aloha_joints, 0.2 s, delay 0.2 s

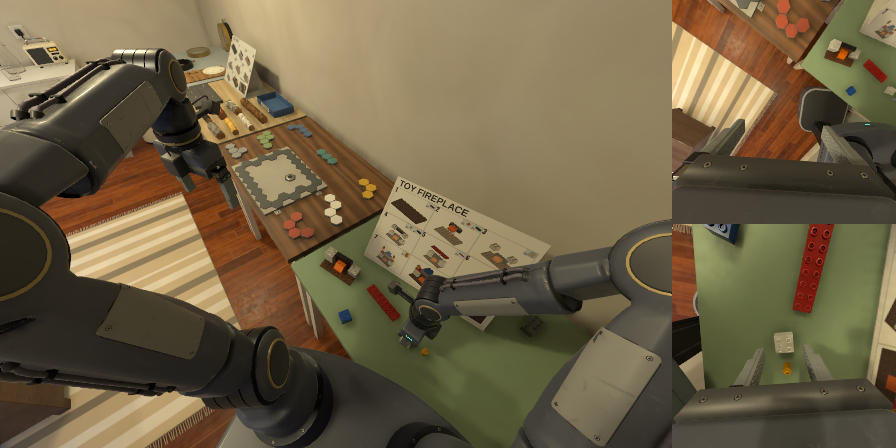R joints -13 46 15 126 -60 33 8, 321 -56 60, 0 0 -100, 96 -26 0, 54. L joints 25 -10 -1 91 -18 90 -28, 285 438 401, 0 0 -100, 0 -100 0, 110. Torso joints 554. Base. Camera 42 34 764, 59 27 -76, 42 -91 0
[0.440, -0.173, -0.019, 1.585, -0.315, 1.570, -0.484, 1.00, -0.231, 0.806, 0.259, 2.193, -1.051, 0.583, 0.131, 0.49, 0.554, 0.000, 0.000, 0.000]

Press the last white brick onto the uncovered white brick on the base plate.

[0.440, -0.171, -0.019, 1.585, -0.315, 1.570, -0.483, 1.00, -0.268, 0.896, 0.171, 2.180, -1.156, 0.498, 0.226, 0.49, 0.554, 0.000, 0.000, 0.000]
